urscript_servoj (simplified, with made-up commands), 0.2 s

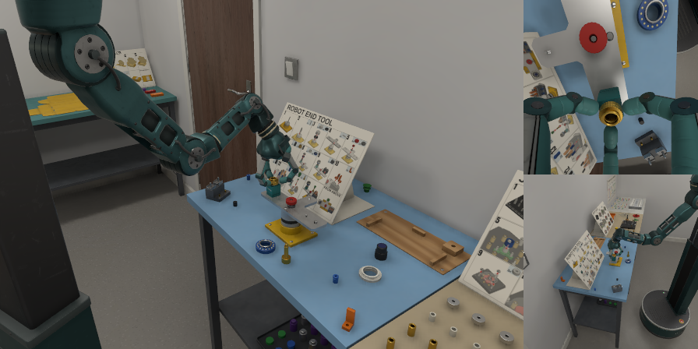R joints 4 34 75 -35 -89 -122, 581 -100 977, -1 1 -100, -37 93 1, 34, tips 0 -25 136, 22 13 136, -22 13 136. Torso joints 789. Base. Camera -353 -639 1529, 76 47 -44, 52 -85 -2
servoj([0.0765, 0.5851, 1.3071, -0.6071, -1.5476, -2.1269])
rq_move(196)
set_thumb([0.000, -0.025, 0.136])
set_index([0.022, 0.013, 0.136])
set_middle([-0.022, 0.013, 0.136])
set_torso([0.789])
set_base([0.000, 0.000, 0.0000])

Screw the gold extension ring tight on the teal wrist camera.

servoj([0.1187, 0.5022, 1.4537, -0.3813, -1.3667, -2.5832])
set_index([0.023, 0.012, 0.137])
set_middle([-0.022, 0.012, 0.136])
